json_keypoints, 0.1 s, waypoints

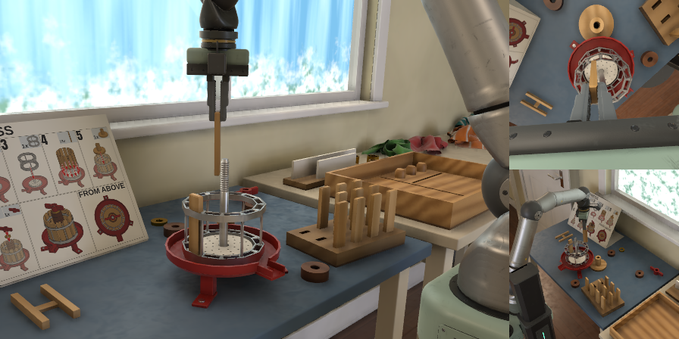R 134 -524 302, 0 1 -100, -70 72 1, 9. Base. Camera 787 207 434, -70 -67 -23, -70 71 3
{"arm": {"points": [134.2, -524.4, 421.8, 143.8, -534.1, 301.7, 123.6, -513.3, 301.9]}, "base": [0.0, 0.0, 0.000]}

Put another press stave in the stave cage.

{"arm": {"points": [203.8, -511.0, 419.1, 211.9, -515.7, 299.1, 195.1, -504.9, 299.2]}, "base": [0.1, 0.0, 0.000]}
